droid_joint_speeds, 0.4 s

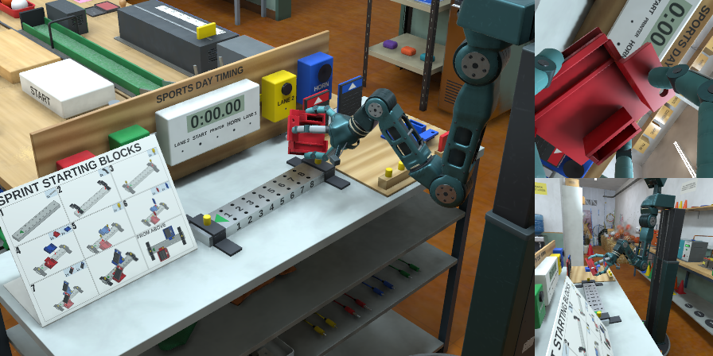R joints -22 -2 141 0 -104 1, 479 159 188, 90 35 -25, 24 8 97, 95, tips 0 -68 152, 30 17 151, -56 32 152. Torso joints 708. Base. Camera -809 1355 1132, 65 -54 -53, -64 -77 0

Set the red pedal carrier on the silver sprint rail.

[0.02, 0.09, -0.17, 1.01, 0.06, 0.98, 0.46, 0.000, 0.000, 0.000, 0.000, 0.000, 0.000, -0.001, -0.003, 0.000, 0.000, 0.000, 0.000, 0.000]
